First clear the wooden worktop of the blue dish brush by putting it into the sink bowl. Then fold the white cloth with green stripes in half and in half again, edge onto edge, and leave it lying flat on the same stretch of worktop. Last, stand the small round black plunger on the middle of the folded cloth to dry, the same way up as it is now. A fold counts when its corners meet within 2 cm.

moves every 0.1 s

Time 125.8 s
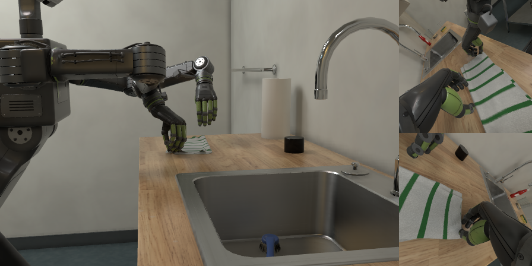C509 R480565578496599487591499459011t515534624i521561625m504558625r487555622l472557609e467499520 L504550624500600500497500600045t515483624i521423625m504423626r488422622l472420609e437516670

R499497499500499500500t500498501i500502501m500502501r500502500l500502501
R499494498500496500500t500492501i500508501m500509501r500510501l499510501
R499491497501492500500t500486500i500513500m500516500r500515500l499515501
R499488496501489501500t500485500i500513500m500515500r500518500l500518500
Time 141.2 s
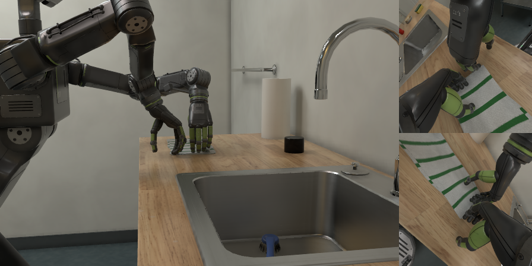C509 R474565571485597479593520529047t515516624i521579626m504577625r487578621l472580609e460468510 L498565589499597526498474597046t515483624i522422625m504423625r488422622l472420609e447519650

R498482501 L499493501
R497478509500496500500i500499500 L500486501500500500500i499500500
R497481517501491500500i500498499 L500482502i500502500
R498487519503486500500 L501481505
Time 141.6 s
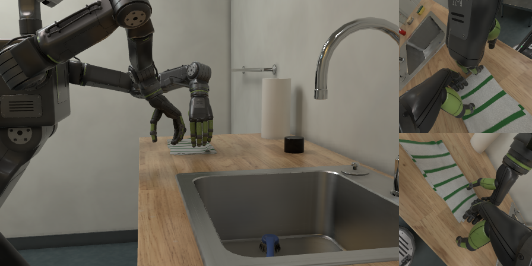C509 R473557576487597479590520538047t515516624i521578625m504577625r487578621l472580609e459464510 L498559590499597526498474597046t515483624i521422625m504423625r488422622l472420609e447517650

R499493517504483500500 L503484509499500500500
R500496515504482500500e501502496 L505487512498499500500
R499496514504482500500 L506489514497499500500
R499495514504482500500 L506489515496499500500
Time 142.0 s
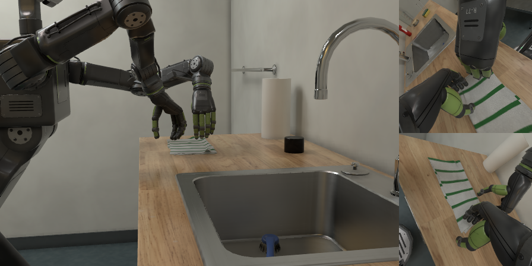C509 R474556582492598482577518562047t515516624i521578625m504577625r487578621l472580609e459465509 L501554595499598522497478597046t515483624i521422625m504423625r488422622l472420609e447515653

R499496515504482500500 L505490515496499499500
R499496515504482500500 L504491515496499499500
R499495515504482500500 L504493516496499500500
R499496514504482500500 L503494517496499500500
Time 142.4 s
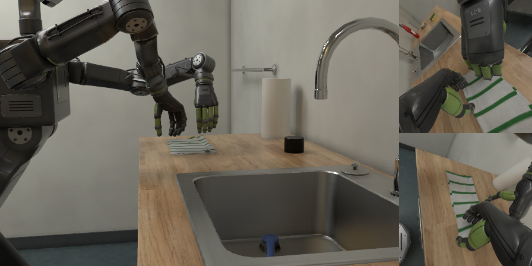C509 R474554589496599486557514581047t515516624i521578625m504577625r487578621l472580609e460468507 L503551602499599516495484599046t515483624i521422625m504423625r488422622l472420609e445514657

R499496514504482500500e502506500 L501496518496499500500
R499496514504482500500 L499498518496499500500
R499495515504482499500 L498499519496499500500
R499495514504482500500 L498499518496499499500
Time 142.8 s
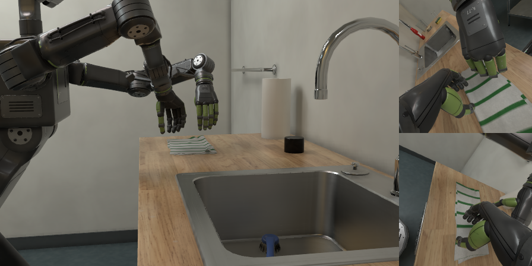C509 R474553596499600491533509594047t515516624i521578625m504577625r487578621l472580609e461471507 L503550610499600510494490599046t515483624i521422625m504423625r488422622l472420609e442516662

R500496514504481500500 L498500518496499499500
R500496513504481500500 L498500518496498500500
R499496513504482500500 L498499518496499500500e493500511
R499496512503483500500 L497499516497499500500
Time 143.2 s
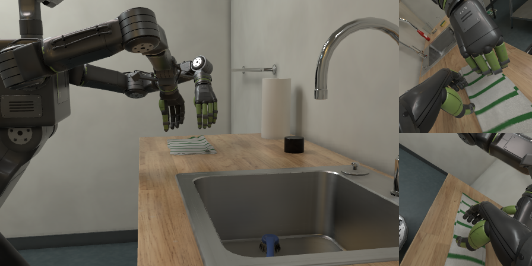C509 R474551602500600496507504600047t515516624i521578625m504577625r487578621l472580609e464480507 L503551617500600504492496600046t515483624i521422625m504423625r488422622l472420609e439517668

R499497511503485499500 L497499515497499500500
R499497509503488499500 L498500511
R499498506502492500500 L499500508498499500500
R499499502501496500500 L499499503
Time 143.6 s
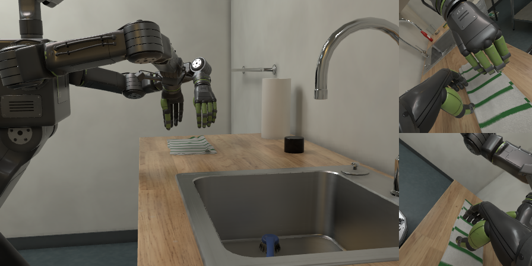C509 R474551606500600499491501600047t515516624i521578625m504577625r487578621l472580609e466487509 L503551622500600500490500600046t515483624i521422625m504423625r488422622l472420609e436518671

R499499500 L499498500500500500500
hold
hold
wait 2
R499499498
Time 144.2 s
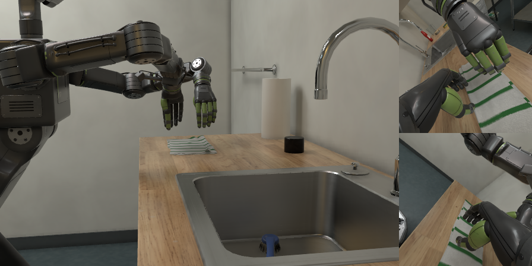C509 R474551606500600500491500600047t515516624i521578625m504577625r487578621l472580609e466487509 L503551622499600501491499600046t515483624i521422625m504423625r488422622l472420609e436518671

hold
R500499498
L498499499
hold
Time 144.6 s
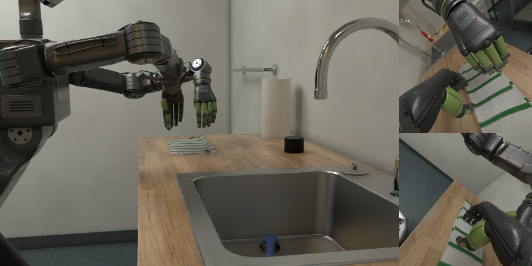C509 R474551606500600500491500600047t515516624i521578625m504577625r487578621l472580609e466487509 L503551622500600501491499600046t515483624i521422625m504423625r488422622l472420609e436518671

hold
R501503500500499500500 L499503497
R505510503 L500509492500499500500
R510519507500498500500 L501518486500498500500
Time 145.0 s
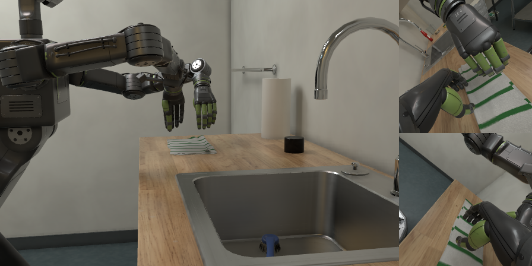C509 R475553607500600500490500599047t515516624i521578625m504577625r487578621l472580609e466489510 L503553621500600501490499600046t515483624i521422625m504423625r488422622l472420609e436519671

R515526510500497500500 L501525482500497500500
R514529509500497500500 L500528484500497499500
R508527504 L499526490
R502520501 L499519495
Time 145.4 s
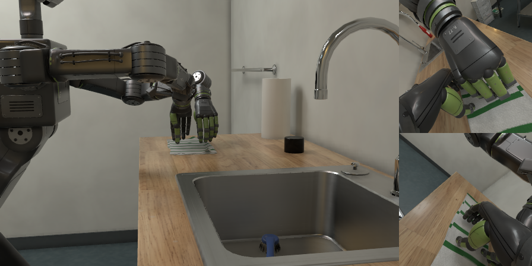C509 R481565610500600499486501599047t515516624i521578625m504577625r487578621l472580609e467500516 L503564615500600501486499599046t515483624i521422625m504423625r488422622l472420609e436525669

R499510499 L499510498
R499505499 L498505499
R499505498 L499505499
Lm500500501
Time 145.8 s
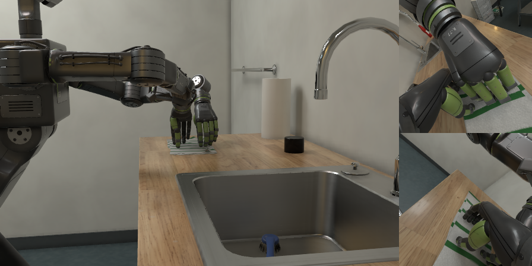C509 R481567611501600500486500599047t515516624i521578625m504577625r487578621l472580609e467501516 L503567614501600500486500599046t515484624i521423625m504423625r488422622l472420609e435526668

hold
Ri500500501 L499504500
Rm500500501
R499504499
Rt501501500 Lm500498500
Rm500501500
Lm500498501
hold
R499504498t501502500i500501499
Rt500506500i500494499m500495500r500495500l500495500 Lt500495500i500505500m500504500r500505500l500505500
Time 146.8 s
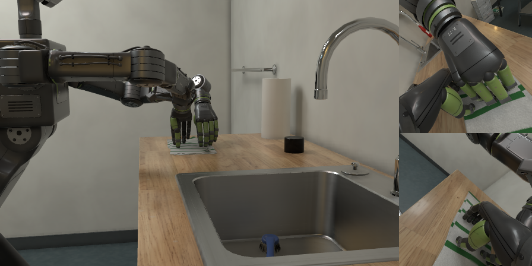C509 R481567611500600500486500599047t515516624i521577626m504577625r487578621l472580609e467502516 L503567614501600500487500599046t515484624i521423625m504423625r488422622l472420609e436526668

Rt500505500i500495500 Lm500505500
Rt500505500m500495500r500495500l500495500 Lt500495500i500505500m500505500r500505500l500505500
Rt500505500i500496500m500495500r500495500l500495500 Lt500495500i500505500m500505500r500505500l500505500
Ri500495500m500495500r500495500l500495500 Li500505500m500505500r500505500l500505500
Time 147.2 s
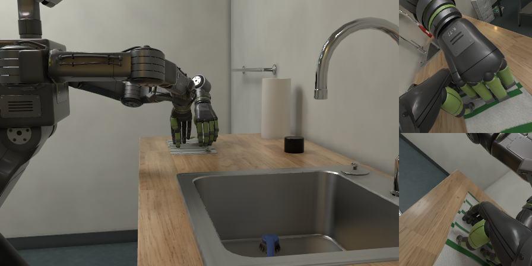C509 R481567611500600500486500599038t515519624i521572625m504571625r487571621l472573609e467502516 L503567614501600500486500599037t515481624i521428625m504429625r488429622l472427609e436526668

Rt500505500i500495500m500495500r500495500l500495500 Lt500495500i500505500m500505500r500505500l500505500
Rt500505500i500495500m500495500r500495500l500495500 Lt501495500i500505500m500505500r500505500l500505500
Rt501505500i500495500m500495500r500495500l501495500 Lt501495500i500505500m500505500r500505500l500505500
Rt501506500i500495500m500495500r500495500l501495500 Lt500494500i500505500m500505500r500505500l500505500
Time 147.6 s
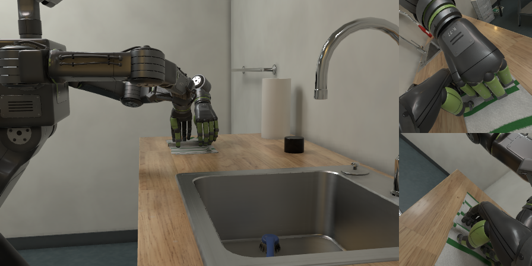C509 R481567611500600500486500599028t514522625i521566625m504565625r487565621l472566609e467502516 L503567614501600500486500599027t515477625i521434625m504435625r488435622l472433609e436526668

Rt501506500i500495500m500495500r500495500l500495500 Lt500494500i500505500m500505500r500505500l500505500
Rt500506500i500495500m500495500r500495500l500495500 Lt500494500i500505500m500505500r500506500l500505500
Rt500507500i500495500m500495500r500495500l500495500 Lt500494500i500505500m500505500r500506500l500505500
R499503499t500507500i500495500m500495500r500495500l500495500 Lt501494500i500505500m500505500r500506500l501505500
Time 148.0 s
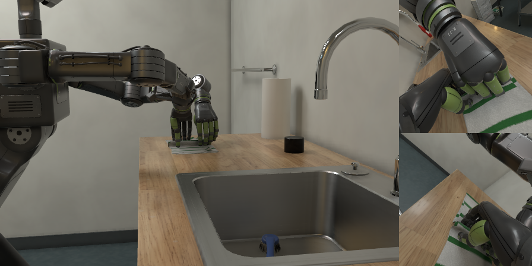C509 R481567611500600500486500599017t514528625i521559625m504559625r487558622l472560609e467501516 L503567614501600500486500599015t514471625i521441625m504442625r488442622l472440609e436526668

Rt501507500i500495500m500495500r500495500l500495500 Lt501494500i500505500m500505500r500506500l501505500
R499504499t501507500i500495500m500495500r500495500l500495500 Lt500494500i500505500m500505500r500506500l500505500
Rt501507500i500495500m500495500r500495500l500495500 Lt500494500i500505500m500505500r500506500l500505500
Rt500507500i500495500m500495500r500495500l500495500 Lt500493500i500505500m500505500r500505499l500505500
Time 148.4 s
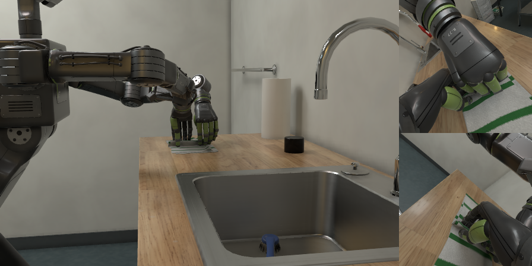C509 R481567611501600500486500599004t515534625i521553626m504553626r487552622l472553609e467502516 L503567614501600500486500599004t515466625i521446626m504448625r488450622l472446609e436526668

Ri500494499m500494500r500495500l500495500 Lt500497499i500506499m500505500l500505500
Rt501512497i500494498m500497499 Lt500494499i500504499m500501500
R498504499t503530488i499485494m501492496 Lt502477492i499511496m500506497
Rt506544477i497477489m501488493 L499504501t505462482i498519491m501509494
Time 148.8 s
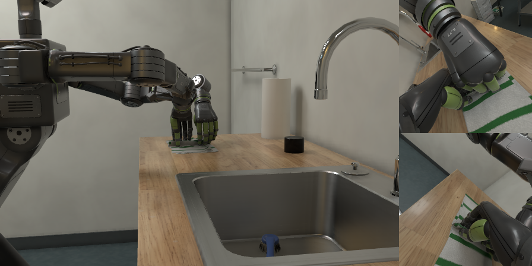C509 R481567611501600500486500599000t514536626i523551626m504550626r487548622l472549609e467501516 L503567614501600500487500599000t515464625i521448626m504450626r488453621l472451609e436526668

Rt507548472i496474487m501486492 Lt507453472i497526486m501513492
hold
R497504498i496475487 Lt506455473
hold
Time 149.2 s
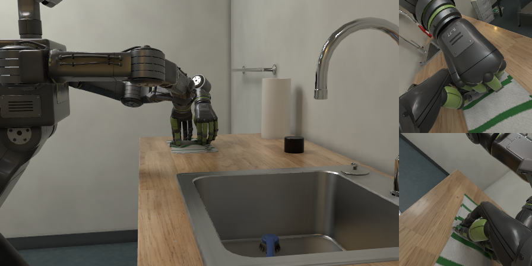C509 R481567611501600500486500599000t514537625i521550626m506551626r487548622l472548609e467501516 L503567614501600500487500599000t516462625i522448626m506449626r488453621l472451609e436526668

Rm499485492
hold
R498497498 L499498501
R498486498 L499487501
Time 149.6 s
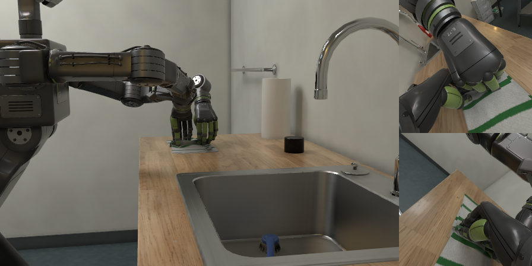C509 R481566610500600499486501599000t514537625i521550626m504550626r487548622l472548609e467501516 L503566614500600500487500599000t516462625i522448626m506449626r488453621l472451609e436526668

R498476499i497474486 L499476501
R497471499 L498470500
R497476499 L498475499
R497487499 L499486499
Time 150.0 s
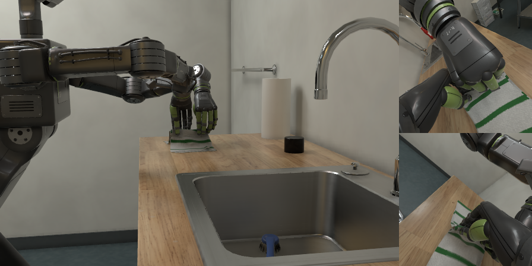C509 R481556611500600500486501599000t514538625i521551626m504551626r487548622l472548609e467496515 L503556614500600500486500599000t516462625i522448626m506449626r488453621l472451609e436522669

hold
hold
R499500499
hold
hold
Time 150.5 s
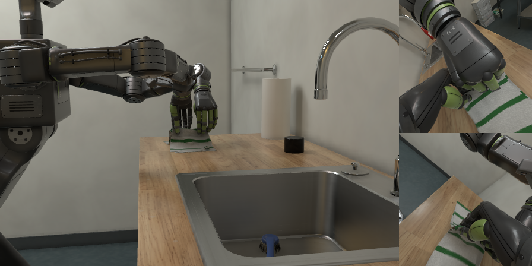C509 R481556611500600499486501599000t514538625i521551626m504551626r487548622l472548609e467496515 L503556614500600500486500599000t516462625i522448626m506449626r488453621l472451609e437522669

R499494493 L500493494
R500488487e499492489 L501487488
R501481479e498488482 L502479480
R502476474 L503474475
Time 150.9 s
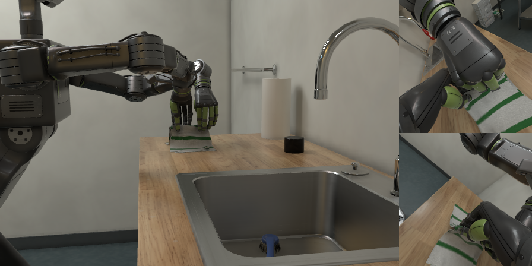C509 R482552606500600500486501599000t514538625i521551626m504551626r487548622l472548609e467493510 L504552610500600500487500599000t516462625i522448626m506449626r488453621l472451609e439520666

R502473472 L503472473
R502473472 L503472473500500500500
R502474472 L503472474
R503474473 L503471474
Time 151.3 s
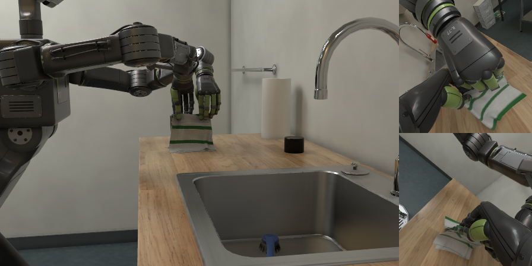C509 R483541594500600500486500599000t514538625i521551626m504551626r487548622l472548609e465489499 L505541599500600500487500599000t516462625i522448626m506449626r488453621l472451609e444514659

R502473474e493489480 L502471474
R502473477e493488483 L502472477
R500484488 L501482488
R498498501 L499495500
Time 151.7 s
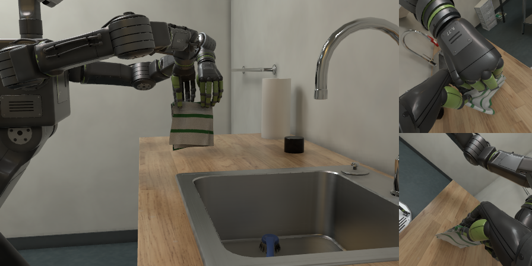C509 R485531585500600500486500599000t514538625i521551626m504551626r487548622l472548609e462484492 L506531589500600500487500599000t516462625i522448626m506449626r488453621l472451609e448508652

R497513515 L497511514
R496522523 L497521523
R496527527 L496527527e490514519
R496527526 L495526527
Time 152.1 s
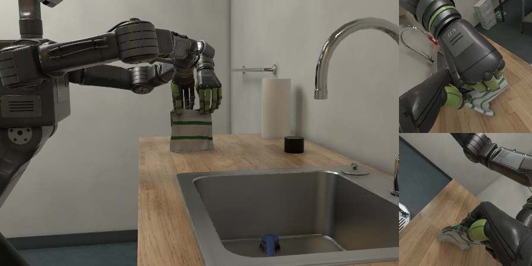C509 R484539593500600499486501599000t514538625i521551626m504551626r487548622l472548609e464488499 L505539597500600500487500599000t516462625i522448626m506449626r488453621l472451609e445513658

R495526526e506511524 L495525526
R495526526e505511524 L495525525
R495525526e505513527 L496525526
R495526526e503514525 L496525526
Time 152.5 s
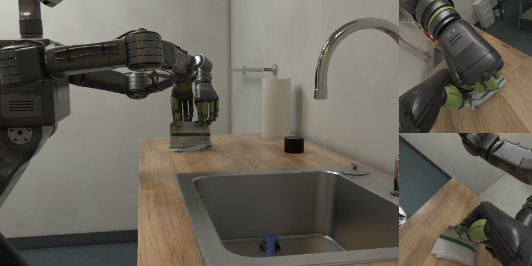C509 R482550604500600499486501599000t514538625i521551626m504551626r487548622l472548609e467493509 L504550608500600500487500599000t516462625i522448626m506449626r488453621l472451609e439519666

R495526527e502516526 L496524526
R495525527e501517527 L495524526
R496520526501501500500e500514526 L496519525
R496518524e499512526 L496516524
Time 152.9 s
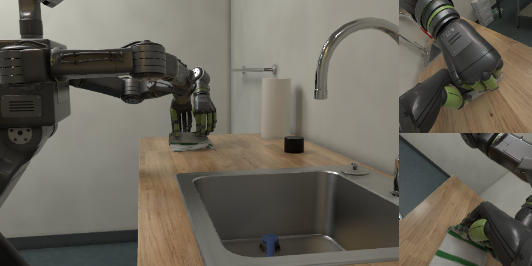C509 R481561616500600499486501599000t514538625i521551626m504551626r487548622l472548609e467499520 L502560620500600500487500599000t516462625i522448626m506449626r488453621l472451609e434523671

R496512520e499508522 L497510519
R496508514 L497507513
R497503507 L498502506
hold
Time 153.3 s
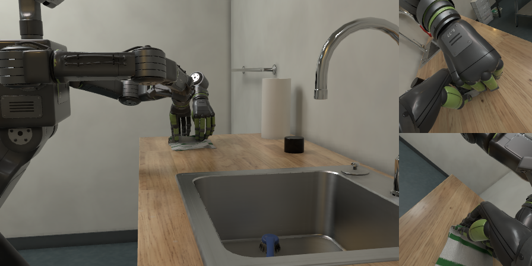C509 R480565622500600500487500599000t514538625i521551626m504551626r487548622l472548609e467501527 L501564627500600500487500599000t516462625i522448626m506449626r488453621l472451609e432525674

hold
hold
hold
Rt507542477i497478489m501489493r500502500l500503500 Lt505461478i497523489m499511494r499498501l500498500
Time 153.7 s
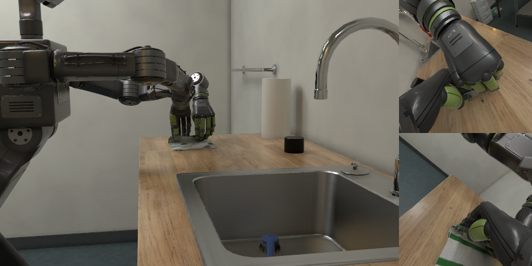C509 R480565622500600500487500599000t514538625i521551626m504551626r487548622l472548609e467501527 L501564627500600500487500599000t516462625i522448626m506449626r488453621l472451609e432525674

Rt504518491i499500499m500504498r500508500l498513502 Lt501483492i499502498m498497498r499490501l498490501
Rt502489499i500518500m500523501r498527502l499525501 Lt499512500i499483500m497481501r499475501l498478501
Rt501477500i499524500m502524500r500525500l501525500 Lt499524500i499477499m499477500r500473500l500477500
Rt501471501i499521498m502519499r501517499 Lt499528501i500477499m498481500r501482499
